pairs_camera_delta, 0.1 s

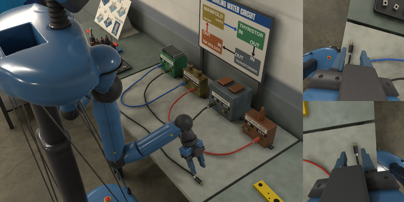R 198 285 1438, 31 88 37, -80 45 -39, 42. L -268 -95 1957, -12 51 85, 81 -45 38, 42. Base. Camera 1223, -6 -78 -63

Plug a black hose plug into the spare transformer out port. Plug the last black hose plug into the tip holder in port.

R: position x=+1 y=+7 z=+6 rotation rx=-0.3 ry=-0.3 rz=+0.3 | L: position x=+1 y=+6 z=+5 rotation rx=-0.3 ry=-0.3 rz=+0.3 | base forward=+0 left=+0 turn_left=+0.0
